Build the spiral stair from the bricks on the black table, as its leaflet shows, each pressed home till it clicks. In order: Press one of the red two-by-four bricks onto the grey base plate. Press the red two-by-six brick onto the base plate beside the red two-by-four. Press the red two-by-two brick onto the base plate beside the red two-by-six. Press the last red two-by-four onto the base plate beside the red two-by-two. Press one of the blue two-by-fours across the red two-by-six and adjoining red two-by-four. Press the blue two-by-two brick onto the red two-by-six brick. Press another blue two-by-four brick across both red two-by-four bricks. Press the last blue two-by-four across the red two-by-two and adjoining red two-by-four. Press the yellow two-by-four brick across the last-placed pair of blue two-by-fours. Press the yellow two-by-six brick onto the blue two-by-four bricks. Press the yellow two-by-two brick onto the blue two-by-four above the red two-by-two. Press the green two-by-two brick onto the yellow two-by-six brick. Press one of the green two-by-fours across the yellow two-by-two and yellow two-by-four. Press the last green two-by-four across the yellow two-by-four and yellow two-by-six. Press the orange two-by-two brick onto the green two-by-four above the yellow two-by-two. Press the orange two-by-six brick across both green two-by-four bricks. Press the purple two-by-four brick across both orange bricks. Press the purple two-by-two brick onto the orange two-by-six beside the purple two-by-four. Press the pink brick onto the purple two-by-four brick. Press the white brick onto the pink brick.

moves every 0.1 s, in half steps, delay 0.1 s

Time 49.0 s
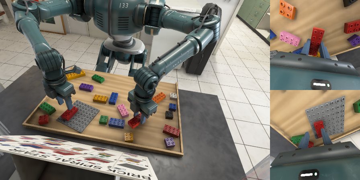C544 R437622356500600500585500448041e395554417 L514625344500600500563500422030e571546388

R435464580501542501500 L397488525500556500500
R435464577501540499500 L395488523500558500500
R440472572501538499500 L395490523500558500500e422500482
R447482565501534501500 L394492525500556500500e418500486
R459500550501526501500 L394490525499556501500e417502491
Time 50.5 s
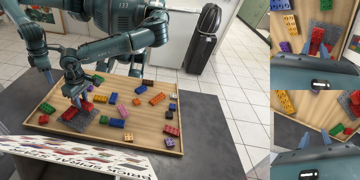C544 R414614384500600500549500413041e367545441 L455623358500600500456500410030e525550381

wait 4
L500498503
hold
hold
hold
L500512500500498500500
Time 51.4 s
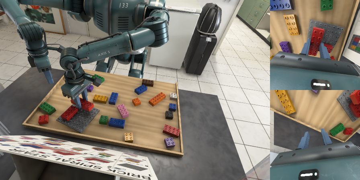C544 R414614384500600500549500413041e367545441 L455623359500600500456500410030e525550381

L499522501
L499528501
L499526499
L499520499
L500510500
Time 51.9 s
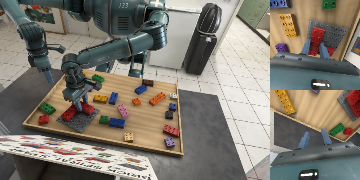C544 R414614384500600500549500413041e367545441 L454628359500600500457500410030e524553381

L501506501
L500506500e499496501
L500510500
L501516501
L501526501
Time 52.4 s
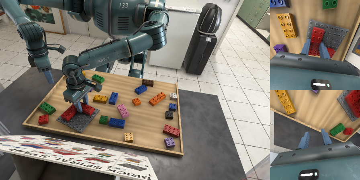C544 R414614384500600500549500413041e367545441 L454630359500600500457500410030e523553381

L503536503501500499500
L503542503503500497500
L503546503
hold
hold
